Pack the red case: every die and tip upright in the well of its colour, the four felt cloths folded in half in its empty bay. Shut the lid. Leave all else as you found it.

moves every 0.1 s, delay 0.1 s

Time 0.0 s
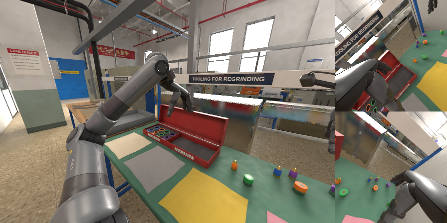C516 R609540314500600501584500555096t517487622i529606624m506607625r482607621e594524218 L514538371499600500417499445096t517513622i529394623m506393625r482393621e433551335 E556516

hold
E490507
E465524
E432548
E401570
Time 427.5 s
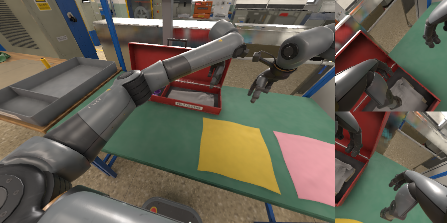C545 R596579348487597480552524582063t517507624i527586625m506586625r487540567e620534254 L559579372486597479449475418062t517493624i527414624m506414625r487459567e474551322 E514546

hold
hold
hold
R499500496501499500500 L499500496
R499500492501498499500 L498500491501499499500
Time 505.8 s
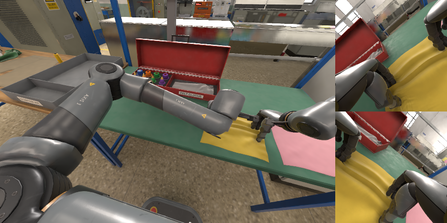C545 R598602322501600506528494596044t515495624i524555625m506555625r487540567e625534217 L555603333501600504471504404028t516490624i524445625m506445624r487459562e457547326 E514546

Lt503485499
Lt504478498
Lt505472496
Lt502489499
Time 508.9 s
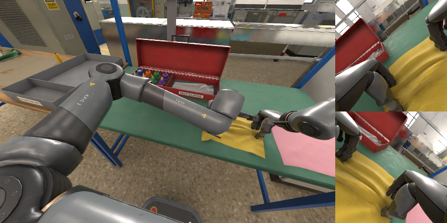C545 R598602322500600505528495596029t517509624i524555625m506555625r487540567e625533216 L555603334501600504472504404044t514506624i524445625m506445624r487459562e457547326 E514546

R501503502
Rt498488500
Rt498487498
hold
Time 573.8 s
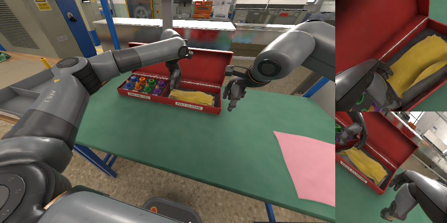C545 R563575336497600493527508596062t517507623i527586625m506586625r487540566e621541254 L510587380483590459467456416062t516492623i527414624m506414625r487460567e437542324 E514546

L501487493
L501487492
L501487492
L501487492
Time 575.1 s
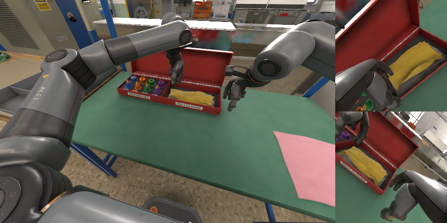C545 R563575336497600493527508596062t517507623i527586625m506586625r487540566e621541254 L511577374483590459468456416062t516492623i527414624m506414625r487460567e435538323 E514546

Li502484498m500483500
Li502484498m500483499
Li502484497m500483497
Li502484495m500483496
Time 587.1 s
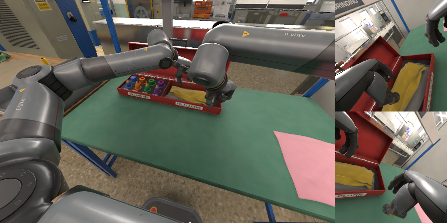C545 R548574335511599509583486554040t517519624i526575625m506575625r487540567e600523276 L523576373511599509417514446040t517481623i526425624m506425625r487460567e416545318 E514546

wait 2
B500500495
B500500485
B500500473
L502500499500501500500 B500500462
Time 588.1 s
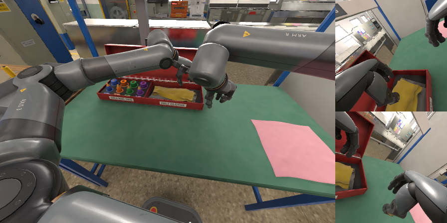C545 R548574335511599509583486554040t517519624i526575625m506575625r487540567e600523276 L524576373512599509416515447040t517481623i526425624m506425625r487460567e417546318 E514546

L501499499 B500500425
R501500500 B500500421
B500500419
R501499499 L501500500 B500500418
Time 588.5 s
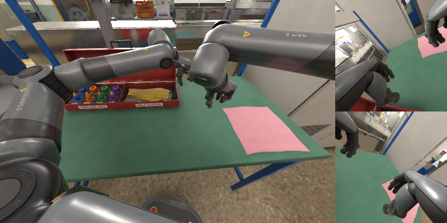C545 R548575335511599509583486554040t517519624i526575625m506575625r487540567e600523276 L524576373512599509416514447040t517481623i526425624m506425625r487460567e417546318 E514546

B500500418
B500500419
B500500423
B500500428
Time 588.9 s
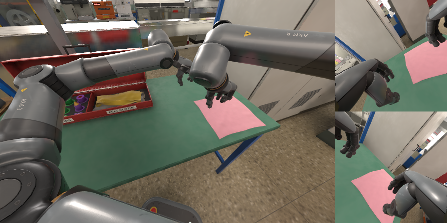C545 R549574335511599509583486554040t517519624i526575625m506575625r487540567e599523279 L524576373512599509416514447040t517481623i526425624m506425625r487460567e414546316 E514546

R499500500 B500500434
B500500442
L499500500 B500500450
B500500460
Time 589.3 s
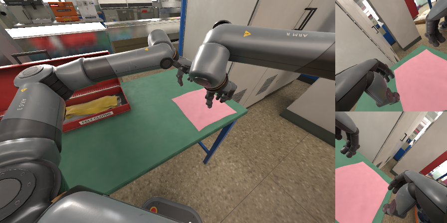C545 R548574335511599509583486554040t517519624i526575625m506575625r487540567e599523278 L524576373511599509416514447040t517481623i526425624m506425625r487460567e415546317 E514546

L498500500 B500500469
R499500500 B500500480
R498500500 B500500490
L498500500
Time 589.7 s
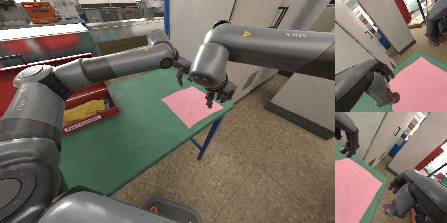C545 R548575335511599509583486554040t517519624i526575625m506575625r487540567e600524276 L524576373511599509416514447040t517481623i526425624m506425625r487460567e417546318 E514546

hold
hold
hold
R500502501 L500502501
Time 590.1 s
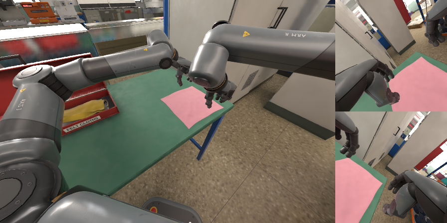C545 R548574335511599509583486554040t517519624i526575625m506575625r487540567e600523276 L524576373512599509416514447040t517481623i526425624m506425625r487460567e416546318 E514546

R499504503e497496501 L499504503
R498507506e494492501 L498507506
R497510509e491490502 L498510509
R497514512e490493504 L498513511
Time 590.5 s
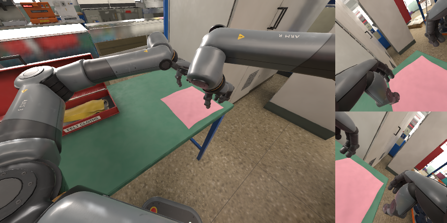C545 R547578338511599509583486554040t517519624i526575625m506575625r487540567e598521277 L523580376512599508416514447040t517481623i526425624m506425625r487460567e417547318 E514546

R497515514e490500508 L498516513
R496517515e491506510 L497518515
R496519516 L496519516
R496520516 L497519515
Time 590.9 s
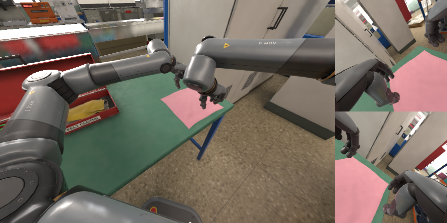C545 R546585344511599509583486554040t517519624i526575625m506575625r487540567e593522281 L522586382512599508416514447040t517481623i526425624m506425625r487460567e418550319 E514546

R496520514 L497520514
R497521512 L498521511
R498521509 L499521508
R499520505 L499519505
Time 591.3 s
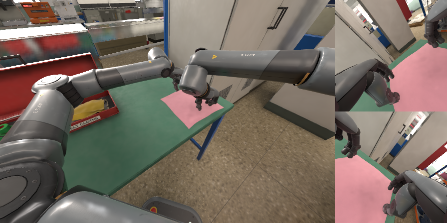C545 R545594349511599509583486554040t517519624i526575625m506575625r487540567e590527285 L521595386512599508416514447040t517481623i526425624m506425625r487460567e420554320 E514546

R500516503 L500516503
R500512501 L500512501
R501508500 L500508500
R501505500 L500504500
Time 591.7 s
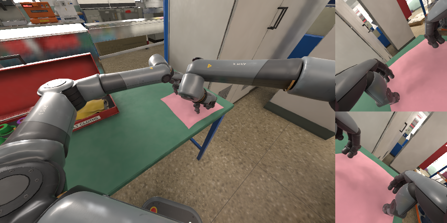C545 R545600350511599509583486554040t517519624i526575625m506575625r487540567e590530286 L521601387512599508416514447040t517481623i526425624m506425625r487460567e420557320 E514546

L501502500
hold
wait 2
R500501500 L500500500
R501503500 L500502500
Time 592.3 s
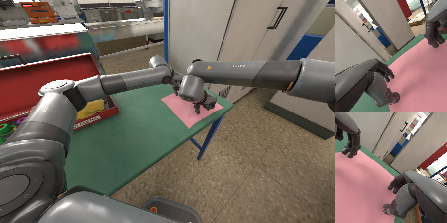C545 R545600350511599509583486554040t517519624i526575625m506575625r487540567e590530286 L521601387512599508416514447040t517481623i526425624m506425625r487460567e421557320 E514546

R501504500 L500504500
R500504500 L500505500
R500504500 L500504500
L500505501
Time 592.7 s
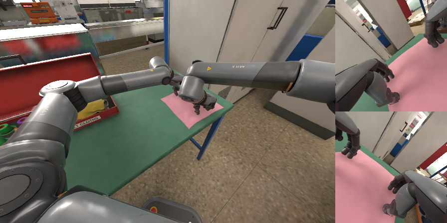C545 R545601351511599509583486554039t516519623i526575625m506575625r487540567e590531287 L521602388512599509416515447039t517481623i526425624m506425625r487460567e421558320 E514546

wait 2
R501503501
hold
Rt501498501
hold
Lt500501501
R501504501t501498500 L501504501
R502504502 L502504502
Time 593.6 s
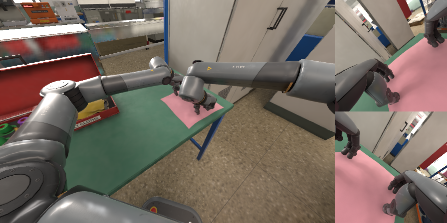C545 R545601351510599509583486554040t517519624i526575625m506575625r487540567e590531287 L522602388512599509416514447040t517481624i526425624m506425625r487460567e421558321 E514546

R504503503 L504504503
R506503504 L505504504
R507503505 L506504505
R508503506 L507504505t500496499
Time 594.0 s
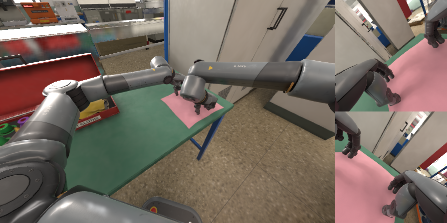C545 R547601352510599509583486554045t517514624i526575625m506575625r487540567e591531287 L523602389511599508416514447045t517486624i526425624m506425625r487460567e423558321 E514546

R509503506t501505500 L508504506t500494499
R510503506t501506500 L510504506t500493499
R510503506t501508500 L510503505t500493499
R510503506t501509499 L509502505
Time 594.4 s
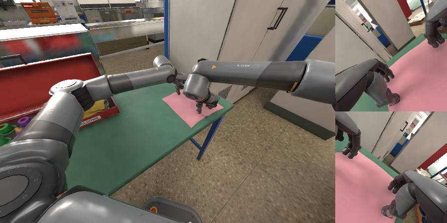C545 R550600354510599509583487554044t517514624i526575625m506575625r487540567e592531286 L526602391511599508416514447041t516483624i526425624m506425625r487460567e427558323 E514546

R509502506t501509499 L508502505
R508502505 L507502505t500496500
R506501504t500506499 L505502505t500497500
R505501504t500503500 L505502504
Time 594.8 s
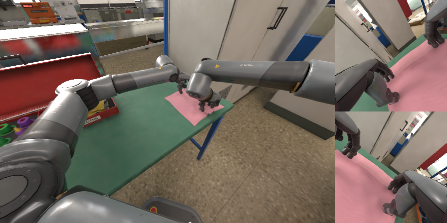C545 R553601356511599509583486554036t518522623i526575625m506575625r487540567e593531285 L529602393511599508416514447038t516480623i526425624m506425625r487460567e430559323 E514546

R504501504t499501500 L504503503
R503502503t499498500 L503503502t500498500
L502503502t501498500
R502503501t500498500 L502503501t501498500
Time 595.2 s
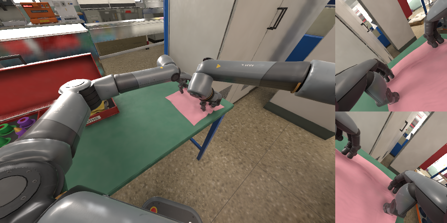C545 R554601357511599509583486554038t517520623i526575625m506575625r487540567e594531285 L530602393511599509416514447039t517481624i526425624m506425625r487460567e431559324 E514546

hold
Rt500498501
Lt501498500
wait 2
R500501500t500498500 L501501501
R500498500 L501498501
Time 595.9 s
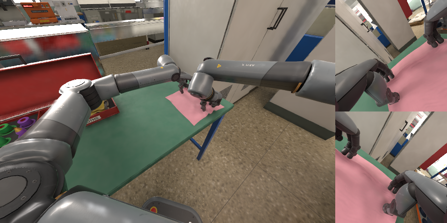C545 R554601356511599509583486554039t517520624i526575625m506575625r487540567e594531285 L530602393511599509416514447040t517481624i526425624m506425625r487460567e432559324 E514546

R500495500499500501500t500497500 L501495500499500501500
R499491499499500502500t500498500 L500491499499500502500t500499500
R498492498498500504500t500500501 L498492498498500503500t500501500
R497497498497500505500t500501500 L497496497497500504500t500502500
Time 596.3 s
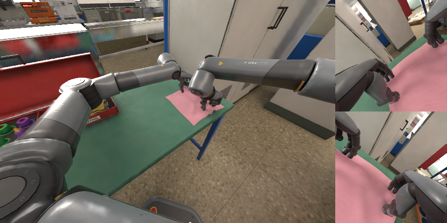C545 R553598356507599507583490554041t517517624i526575625m506575625r487540567e594530284 L530600393509599507416511447038t517480624i526425624m506425625r487460567e432557324 E514546

R497502498497500504500 L497501498497500505500
R497503498497500504500 L497503499497500504500
R498505498498500503500 L498505499498500503500
R498506499498500502500 L499506499499500503500
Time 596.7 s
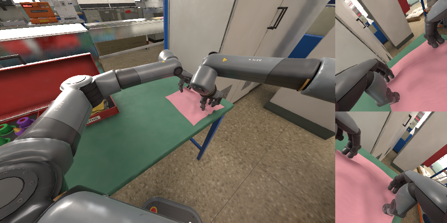C545 R552599355502600503584496554040t517518624i526575625m506575625r487540567e595531283 L528600392503600503416504447040t517481624i526425624m506425625r487460567e434556324 E514546

R499507499499500502500 L500506499499500502500
R500506500 L500506500499500501500
R500504500 L500505500
R500502500 L500503500
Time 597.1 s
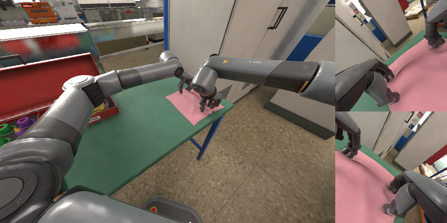C545 R552601355500600502584499554040t517518624i526575625m506575625r487540567e596532283 L528603392501600502415501447040t517481624i526425624m506425625r487460567e435556324 E514546

hold
R500502500499500500500
Lm500500499
Lt499500500
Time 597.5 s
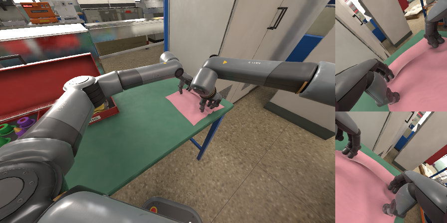C545 R552602355500600502584499554040t517519624i526575625m506575625r487540567e596532284 L528603392501600502415502447040t517481624i526425624m506425625r487460567e435557325 E514546

hold
hold
L500502500
R500503500 L500503501t500501500
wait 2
R500504500 L500504500
Rt500499500
hold
L499504501
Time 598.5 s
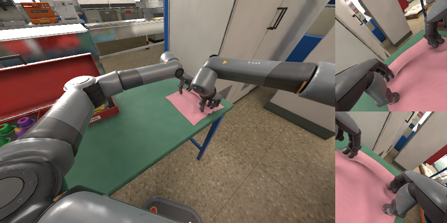C545 R552602355500600502584499554040t517519623i526575625m506575624r487540567e596533284 L528603392501600502415501447039t517481623i526425624m506425624r487460567e435557325 E514546

Rt499499500
hold
R500503500501500498500 L499503501501500498500
R499502499504500494500t499498500 L498502500504500494500
R499501499506500491500 L497502500506500491500t500502500
R498502499506500490500 L497503500506500490500
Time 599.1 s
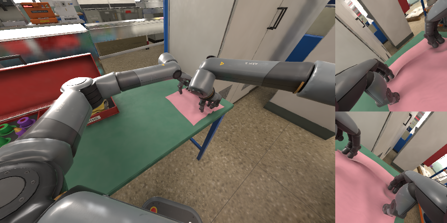C545 R552601355508599508583489554040t517518623i526575625m506575625r487540567e594531285 L528602392509599508416512447039t518481623i526425624m506425624r487460567e431558324 E514546

R498503499505500491500t499499501 L497503500505500491500t499502501m500500501
R498504499505500492500 L497504499505500492500
R498504498503500494500 L497505499
R496506497 L495506498501500498500
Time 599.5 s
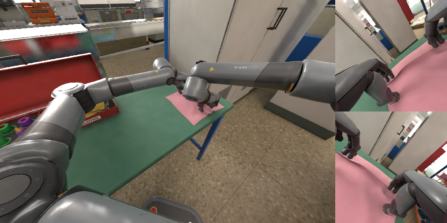C545 R551600355517598514582478553038t517521624i526575625m506575625r487540567e590530287 L528602392518597513418522448038t517479624i526425624m506425625r487460567e425561322 E514546

R495506497t500496500 L494507498
R494505496 L493506497
R493505495t499491501 L492506496t498509501
R492504495t499488501 L491505496t498512501
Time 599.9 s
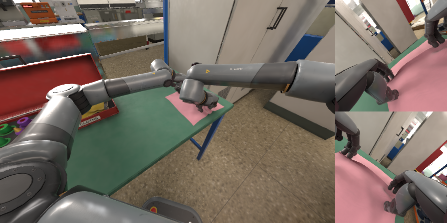C545 R548601353518597514582478552032t518527622i526575625m506575625r487540567e589530287 L525602390519597513418523448032t517474623i526425624m506425625r487460567e421561320 E514546

R491504494t499486502 L491506496t499514501
R491504495t498484502 L492506496t499515501
R492505496t498483502 L493506496t499516501
R493505496499500501500t498481502 L493507497499500501500t499517501
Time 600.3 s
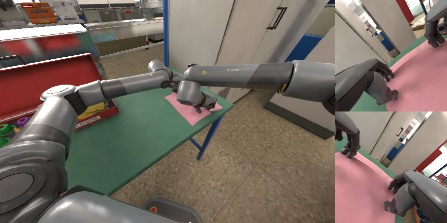C545 R546601352518597514582477552033t517526623i526575625m506575625r487540567e587530288 L523602388519597514418523448034t517476623i526425624m506425625r487460567e419561319 E514546

R494506496498500503500t499480501 L494507498498500503500t499518501
R496506498497499504500t499479501 L496507499497500504500t499518501
R497506499497499503500t499478501 L498507499497500503500t499519500
Rt499479500 Lt499519500
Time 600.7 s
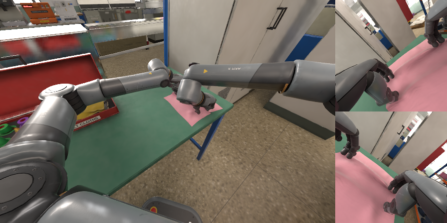C545 R545601351514598512583482553036t517522623i526574625m506575625r487540567e588530288 L521602388515598511417519448038t517479623i526425624m506425625r487460567e419560320 E514546

Rt499479500 L497507500499500501500
Rt499480500
Ri500501500 Lt499515501
hold
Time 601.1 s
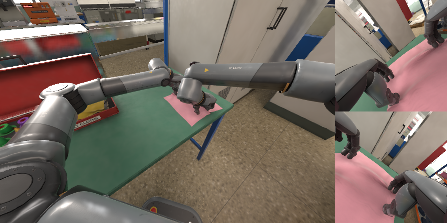C545 R545600351513598512583482553040t517518623i526574625m506575625r487540567e588530288 L522602388515598511417518448041t517483623i526425624m506425625r487460567e419560320 E514546

R497505499 Lt499514501
R497503499
R497500499t499491500m500499500 Lt499513500
R498497499t500504499i500497500m500497499r500500499 L497507501499500501500
R500496501t501516498i500494499m500494498r500500497 L497507501498500503500
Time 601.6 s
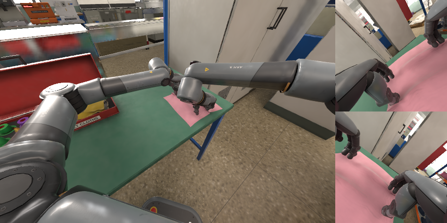C545 R545600351513599511583483553048t517511624i526575625m506575625r487540567e589530287 L522602388514598511417518448041t517483624i526425624m506425625r487460567e420560320 E514546

R503495503499500501500t502527495i499490498m500491497 L498508501498500504500t499513500
R505497504498500503500t502525495i499490498m500490498r500500497 L499508500497500504500t498512500
R507500504497500504500t499493501i501506501m500506502r500500503 L500508500497500504500t498511500
R506503504496500505500r500500503 L499508500497500504500
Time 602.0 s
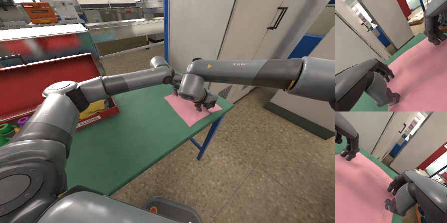C545 R546598351511599509583486554011t518537620i525565623m506565622r487540563e591530286 L522602388509599507416512447042t517484624i526425624m506425625r487460567e423558321 E514546

R505504504496500506500 L499508500497500504500t498510500
R503506503497500506500 L499507500497500504500t499509500
R501507502497500505500 L498507500498500503500
R500507501497500503500 L498507500498500503500t499508500
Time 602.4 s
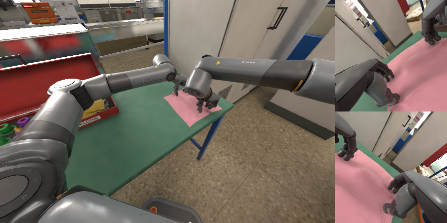C545 R548600352502600504584496554039t516519623i526575625m506575625r487540566e594532285 L522603388503600504415505447043t516484624i526425624m506425625r487460567e426557322 E514546

R499505501498500502500 L497507500498500503500
R498504501499500502500 L497507500498500502500t499507500
R498504500
L498506501499500501500t501499500i500501500m500503499
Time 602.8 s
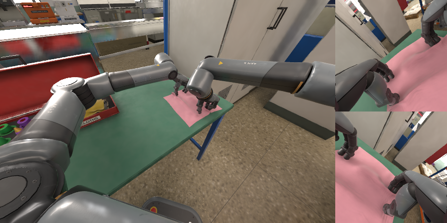C545 R548602353499600502584500554040t516519623i526575625m506575624r487540566e594533285 L522603388500600501415501447042t516484624i526425624m506425625r487460567e427557323 E514546

Lt501493500i500503500m500505499r500500498
Ri500499500 Lt501489499i500505500m500506499r500500497
Rt501499501
Rm500498501 Lt501493499r500500497
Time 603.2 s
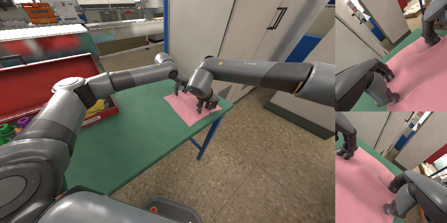C545 R548602353499600502584500554040t516519623i526575625m506576624r487540566e594533285 L522603388499600501415500447035t517479623i526425625m506430624r487460564e428557323 E514546

Lm500502500r500500497
Lt500501500
Rt501498500m500498500 Lt500502500r500499498
Lr500499500
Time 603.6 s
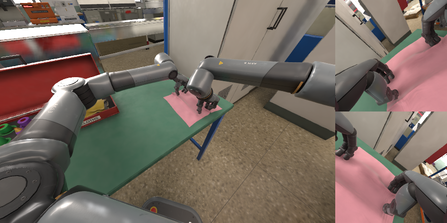C545 R548602353499600502584500554040t517519624i526575625m506576625r487540566e594533285 L522603388500600501415501447030t517475623i526426625m506432624r487459562e428557323 E514546

Lt500502501r500500501
R499503500m500498500 L498505500t500502501m500499501r500500502
Lr500500502
Rt501498500 Lr500500502
hold
Lr500500502
hold
Rm500497500
R499502501498499503500 L498503500500500500500
